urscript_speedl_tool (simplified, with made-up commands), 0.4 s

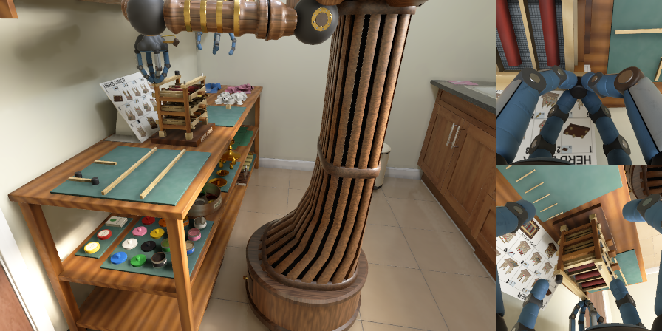R -170 123 1630, -14 97 -22, 18 -19 -97, 140, tips 0 -80 179, 79 0 179, 0 79 179, -79 0 179. L -393 212 1271, 0 100 0, 56 0 -83, 15, tips 0 17 178, 18 1 179, 0 -18 179, -17 0 178. Base. Camera 1302, 0 44 90, 100 0 0

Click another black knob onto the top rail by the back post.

right: speedl(in_tool([0.000, 0.000, 0.000, 0.00, 0.00, 0.00]), a=5)
right: rq_move(72)
right: set_thumb([0.000, 0.000, 0.000])
right: set_index([0.000, 0.000, 0.000])
right: set_middle([0.000, 0.000, 0.000])
right: set_ring([0.000, 0.000, 0.000])
left: speedl(in_tool([0.001, 0.001, -0.004, 0.00, 0.00, 0.00]), a=5)
left: rq_move(228)
left: set_thumb([0.000, 0.049, 0.022])
left: set_index([0.072, 0.002, 0.038])
left: set_middle([-0.003, -0.073, 0.044])
left: set_ring([-0.069, 0.001, 0.037])
set_base([0.000, 0.000, 0.000])
